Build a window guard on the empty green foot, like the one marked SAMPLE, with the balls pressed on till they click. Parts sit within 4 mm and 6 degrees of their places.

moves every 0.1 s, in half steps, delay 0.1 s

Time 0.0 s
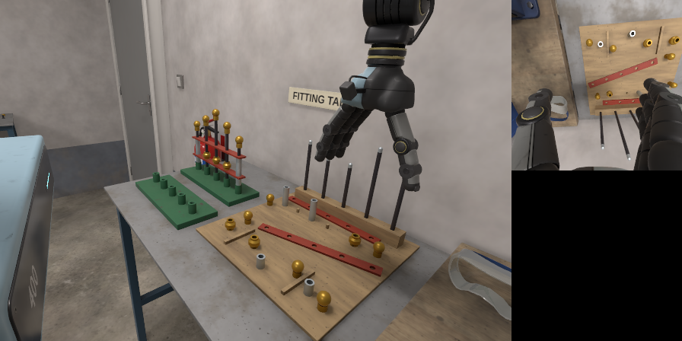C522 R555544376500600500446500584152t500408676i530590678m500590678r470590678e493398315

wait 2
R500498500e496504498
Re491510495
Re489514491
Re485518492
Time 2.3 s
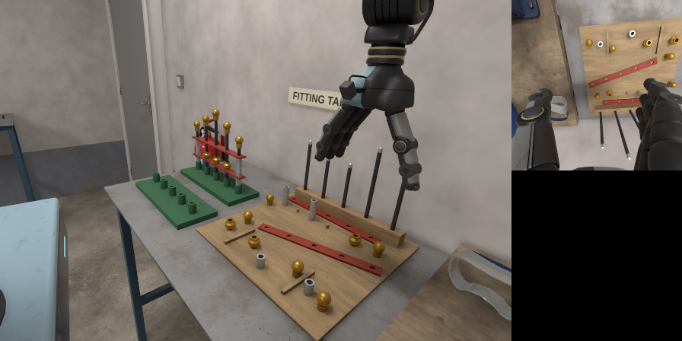C522 R555543376500600500446500584152t500408676i530590678m500590678r470590678e482415309

Ri500509496r500509496
Ri500517491r500517491
Ri500522488r500522488
Ri500519488r500519488
Ri500516489r500516489
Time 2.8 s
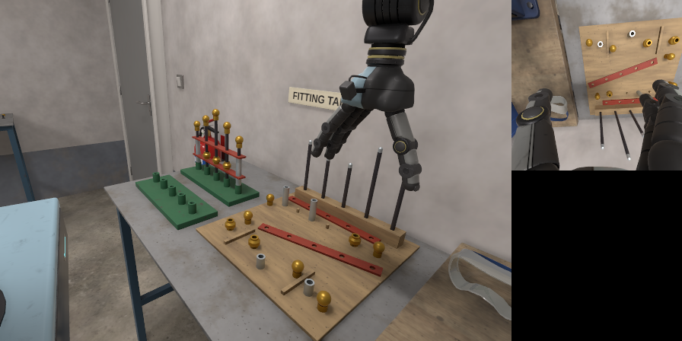C522 R555544376500600500446500584152t500407676i530610668m500590678r470610668e482415309

Ri500512491r500512491
hold
hold
R488502501500494500500t500503500m500498500
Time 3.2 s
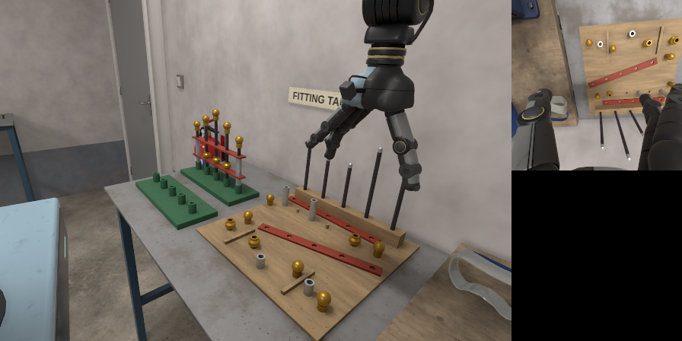C522 R555544376500600500446500584152t500407676i530623658m500590678r470623658e482415309

R476506503500486500500t500506500m500494500
R458518506502476500500t500509500m500491500
R447532508502468502500t500510500m500490500
R439544509502464502500t500510499m500490499
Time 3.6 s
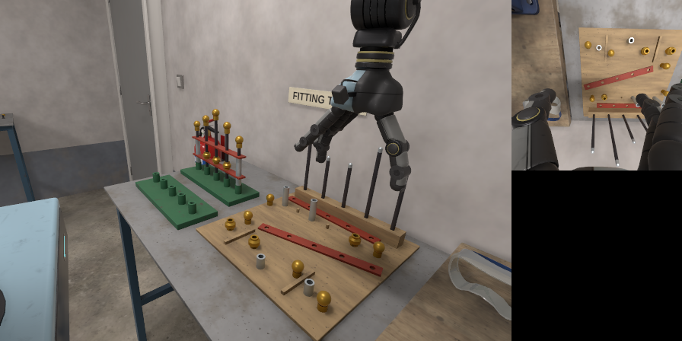C522 R548547377500600500434499575140t500417676i530623659m500580679r470623659e480414308

R435548509502464502500t500508499m500490499
R433550509502464502500t500507500m500490500
R435552511502462504500t500506500m500490500
R435554511500462504500t500507500m500489500
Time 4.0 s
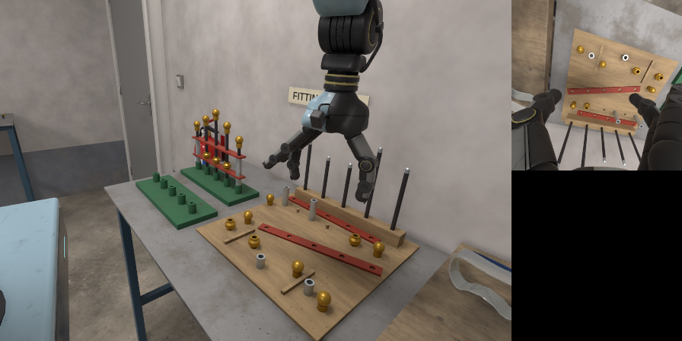C522 R534557379498600501417498556118t500426676i530623659m500567678r470623659e481414309

R437556511500462502500t500507500m500489500
R435558511502464502500t500508500m500489500
R435562509502464504500t500508500m500489500
R435566509500464504500t500509500m500489500
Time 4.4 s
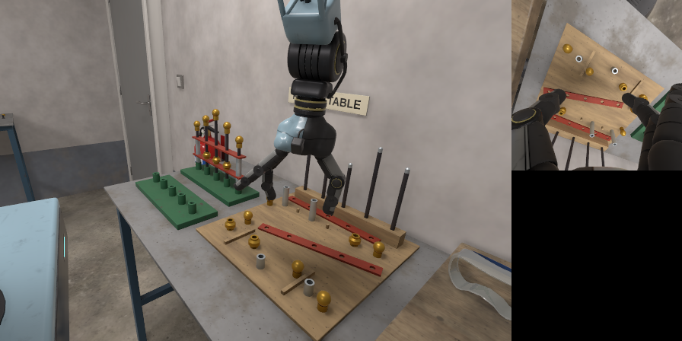C522 R523568381497600501406496535099t500433676i530623659m500555678r470623659e482415311

R437570509500462502500t500509499m500489500
R441574510502466502500t500509499m500489500
R449576508502472504500t500509500m500488500
R466564504500482502500t500509500m500488500
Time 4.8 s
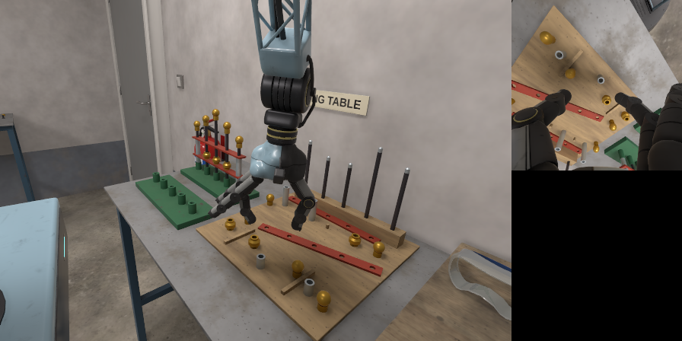C522 R510582383495600501401495511075t500443676i530623659m500542678r470623659e488420317

R482548502500490500500t500510500m500488500
R492524501500496500500t500511500m500495500
Rt500512500m500495500
R502500500t500512500
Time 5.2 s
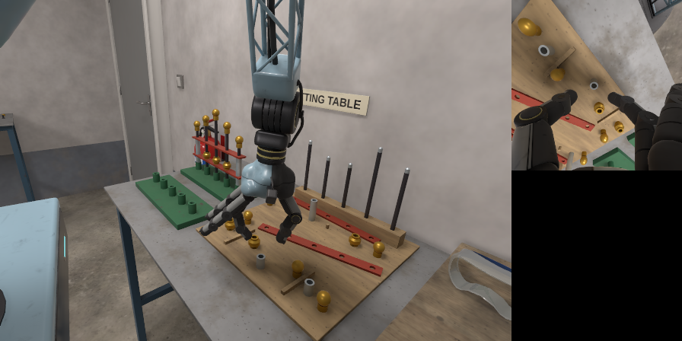C522 R507591384494600500400494504050t500456676i530623659m500530678r470623659e493425323

Rt500512500
Rt500501500m500498500
Rt500507498i500499500m500486496r500499500
Rt500502500i500502498m500501500r500502498
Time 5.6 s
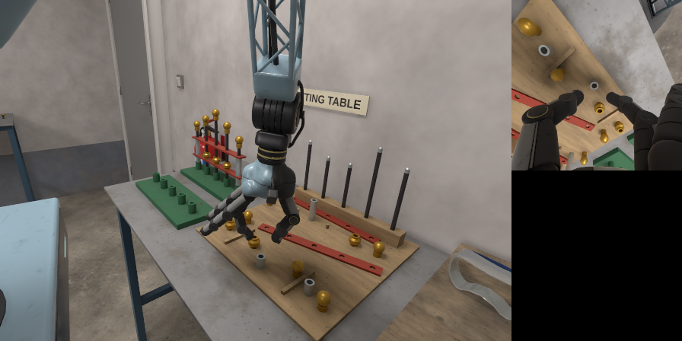C522 R507591384494600500400494504036t500465676i530622659m500524677r470622659e493425323

Rt500504500m500504501
Rt500503501m500507502
R500512500t500506498i500502498m500491497r500502498
R502532502t500501500i500503497m500501500r500503497
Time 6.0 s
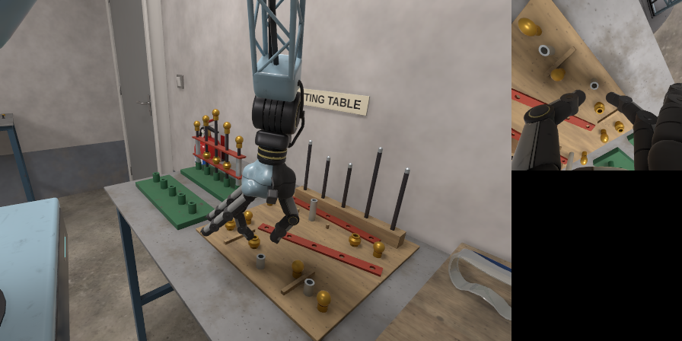C522 R507591384494600500400494504035t500469676i530622659m500527678r470622659e493425323

R504554504t500501501i500504496r500504496
R502566504t500500501
R500566502
R500556500i500503497
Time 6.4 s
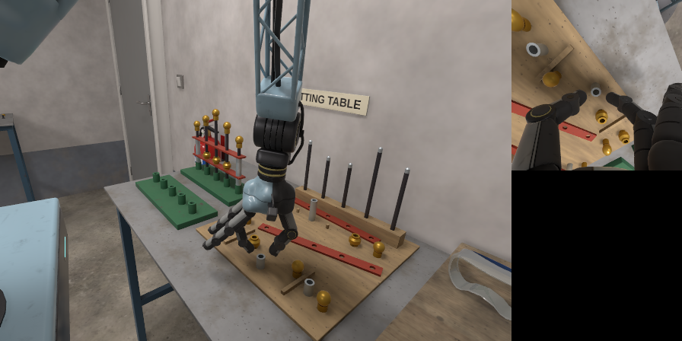C522 R507602384493600500400494504034t500470676i530621660m500527678r470621660e497430329

R500538500502500500500
hold
Ri500503497
R500498500
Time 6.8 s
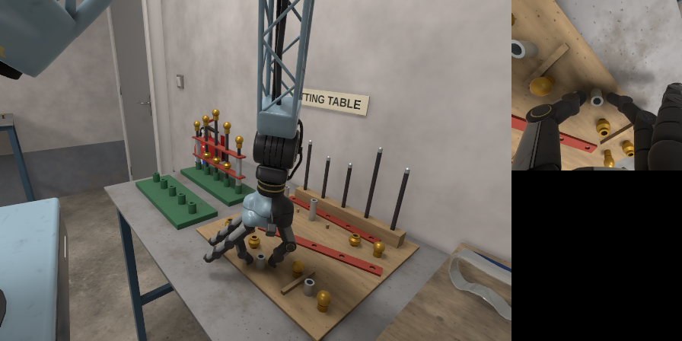C522 R507608384494600500400494504034t500470676i530620661m500527678r470621660e501435334

R500500500i500503497
Ri500503497
Ri500503497
Ri500503497
Ri500503497
Rt500502500i500507493m500499500r500503497
Rt500505500m500495500
hold
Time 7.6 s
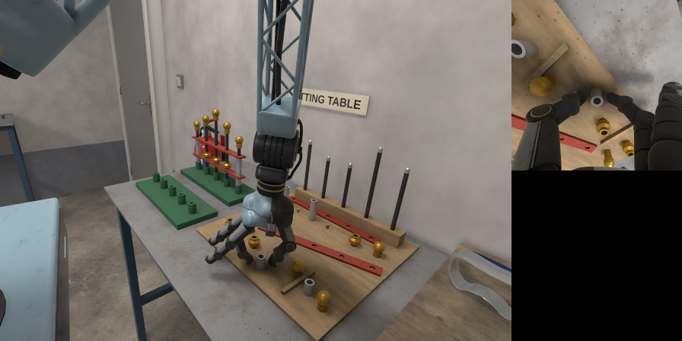C522 R507608384494600500400494504034t500471676i530616664m500527678r470621660e501435334

Rt500505500m500495500
Rt500505500m500495500
Rt500505500m500495500
Rt500505500m500495500
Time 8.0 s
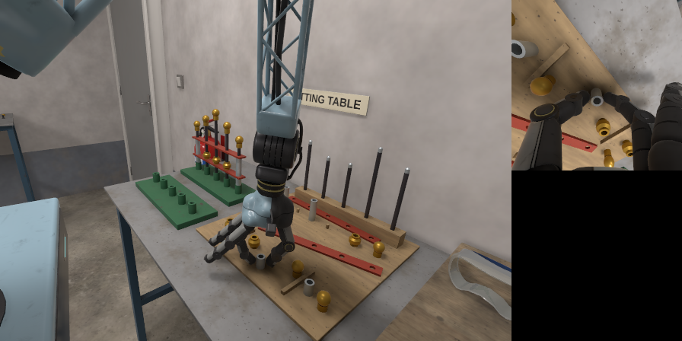C522 R507608384494600500400494504020t500477676i530619662m500521678r470620661e501435334

Rt500505500m500495500
Rt500501499m500497499
Rt500504498i500503497m500493497r500502498
Rt500507497i500499501m500489495r500497502
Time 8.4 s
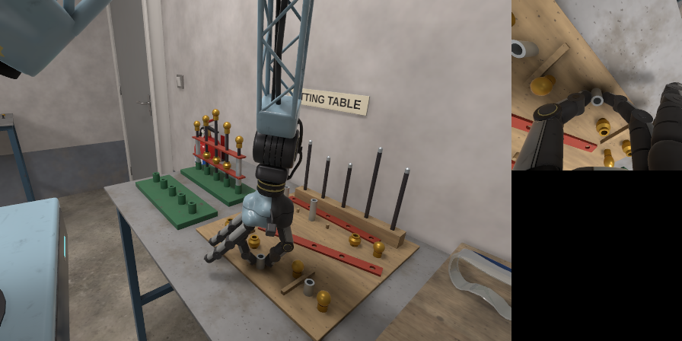C522 R507608384494600500400494504016t500479676i530618662m500518678r470620661e501435334

Ri500495504r500494505
Rt500508497i500494504m500489496r500494505
Ri500494504r500496503
Ri500494504r500496502
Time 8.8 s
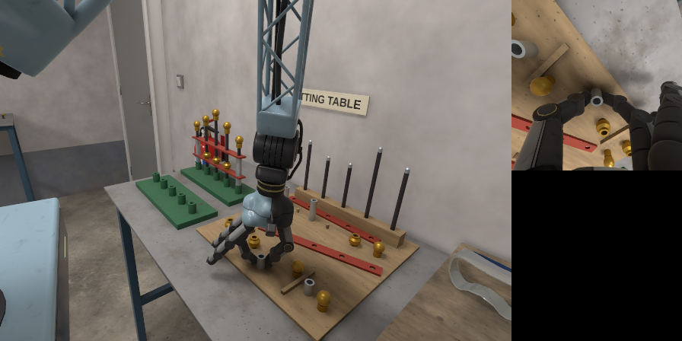C522 R507608384494600500400494504015t500480675i530612667m500517677r470612667e501435334

Ri500492505r500497502
Rr500497502
Ri500495503r500495503
R496490504i500496502r500496502
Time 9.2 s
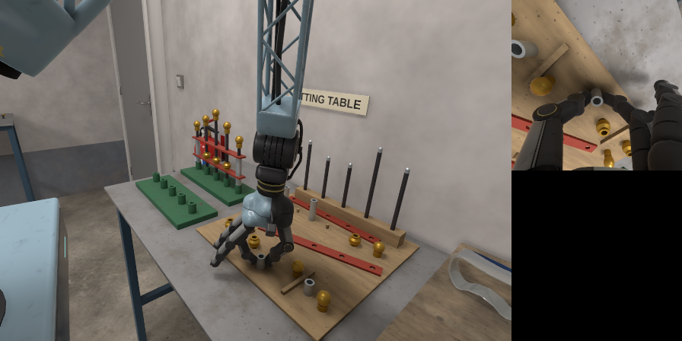C522 R507608384494600500400494504015t500480675i530604672m500517677r470608670e501435334

R489474513
R473460531i500497501r500497502
R453456553i500497501r500495502
R437460573i500497501r500496502e449484530
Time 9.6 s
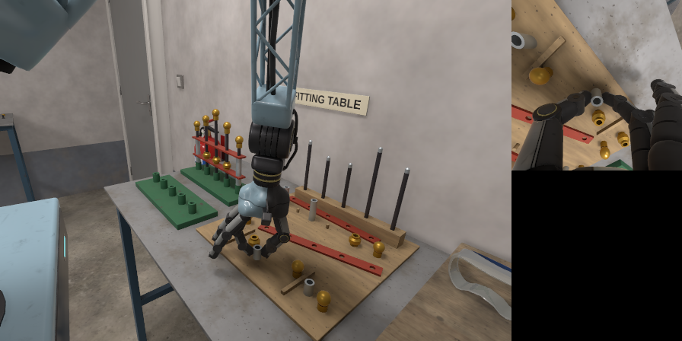C522 R503602390494600501400494504015t500480675i530599674m500517677r470602673e496432334

R430468582i500496502
R427474586i500496501r500496502
R427478586
R427482588
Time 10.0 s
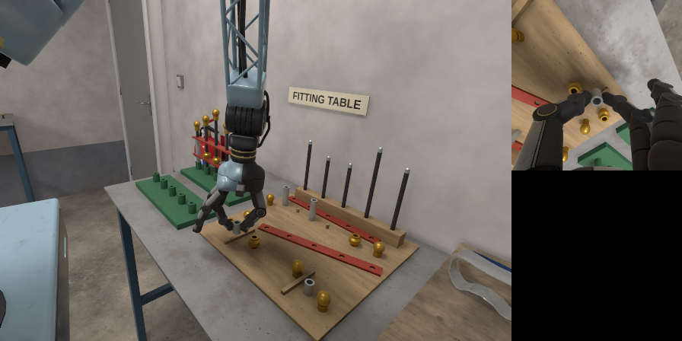C522 R488596407494600500400494504015t500480675i530594676m500517677r470597675e486431343

R425486589
R425488589
R427488586
R427488586
